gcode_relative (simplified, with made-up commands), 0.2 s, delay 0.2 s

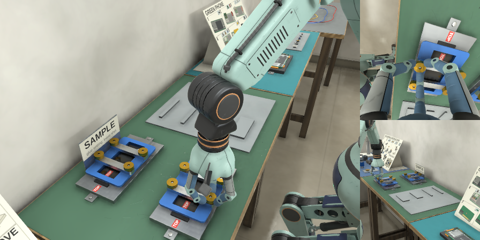R 297 388 51, 0 0 -100, 97 -26 0, 20, tips 0 -18 146, 16 8 146, -16 9 145. Base. Camera 137 805 554, 40 -73 -56, -88 -47 -2

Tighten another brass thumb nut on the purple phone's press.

G91 G1 X0.4 Y0.8 Z-0.6 A0.0 B-0.3 C-10.5 S5.6
